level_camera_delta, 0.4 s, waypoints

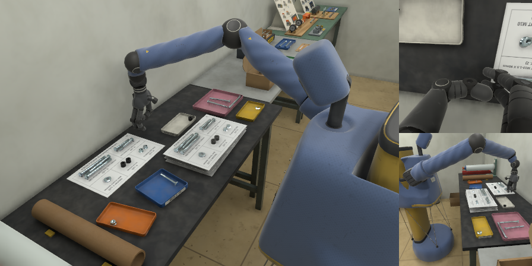R -279 830 1365, 4 99 9, -49 10 -86, 0, tips 0 28 125, 15 46 173, -15 47 174. Base. Camera 881, -1 55 83, 100 2 0

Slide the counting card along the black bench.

R500509500500500500501t500501496i500507503m500508503 B500500500
